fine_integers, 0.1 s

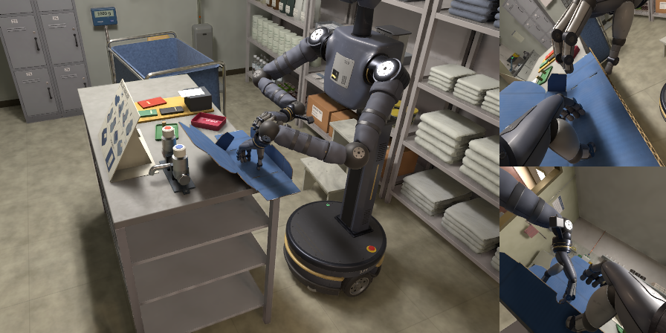R 467 12 942, 74 27 -62, 58 20 79, 70, tips 15 1 124, 21 86 125, 4 85 125, -13 86 121, -28 88 109. L 543 75 867, 1 -1 -100, -17 99 -1, 56, tips 15 -13 124, 20 -84 125, 4 -85 125, -13 -86 122, -28 -88 109. Base. Camera 1153 1306 1748, -36 -75 -55, -91 42 2
46718,1235,94187,14134,20002,9743,6973,1525,88,12418,2138,8575,12546,391,8548,12501,-1251,8590,12131,-2780,8831,10929,54285,7507,86713,-2701,31223,-117,5608,1519,-1307,12383,2039,-8355,12546,381,-8475,12509,-1254,-8560,12191,-2756,-8784,10911,0,0,0

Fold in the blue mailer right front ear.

49996,1221,93480,14128,19970,9753,5447,1425,1688,12418,2122,8597,12465,384,8566,12488,-1245,8579,12117,-2783,8845,10925,54161,7735,85631,-2704,31302,-24,6018,1524,-921,12423,2079,-8450,12563,390,-8507,12528,-1252,-8579,12192,-2749,-8774,10874,2,1,3
